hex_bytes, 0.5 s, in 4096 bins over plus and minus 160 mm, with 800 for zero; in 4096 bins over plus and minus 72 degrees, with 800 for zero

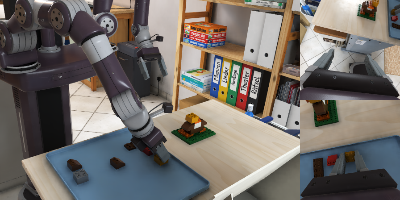R 50 504 741, 44 85 30, 58 -1 -81, 30. L 41 429 1236, 35 78 -52, -79 -6 -61, 94. Base. Camera 537, 1 41 91, 100 -4 0

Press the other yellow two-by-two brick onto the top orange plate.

9D47DB63D8027FE802FFF800800800800800800000800800800
